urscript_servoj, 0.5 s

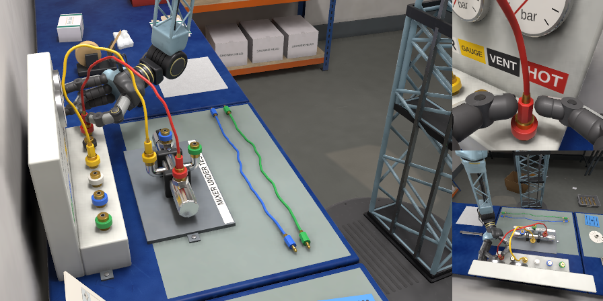R joints 23 92 -8 77 -48 -76 103, 862 -201 905, 90 38 -20, 39 -92 1, 16, tips 0 -22 156, 30 97 175, 0 17 159, -30 97 175. Torso joints 819. Base. Camera 998 957 1574, -33 -75 -57, -91 40 0
servoj([0.4042, 1.5994, -0.1313, 1.3519, -0.8335, -1.3323, 1.7927])
rq_move(228)
set_thumb([0.000, -0.022, 0.156])
set_index([0.030, 0.097, 0.175])
set_middle([0.000, 0.017, 0.159])
set_ring([-0.030, 0.097, 0.175])
set_torso([0.819])
set_base([0.000, 0.000, 0.0000])

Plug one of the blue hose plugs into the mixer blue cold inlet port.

servoj([0.4148, 1.5594, -0.1543, 1.4511, -0.8336, -1.3723, 1.7583])
rq_move(207)
set_thumb([0.000, -0.027, 0.158])
set_index([0.030, 0.123, 0.158])
set_middle([0.000, 0.025, 0.160])
set_ring([-0.030, 0.124, 0.158])
set_torso([0.815])
set_base([0.000, 0.000, 0.0001])
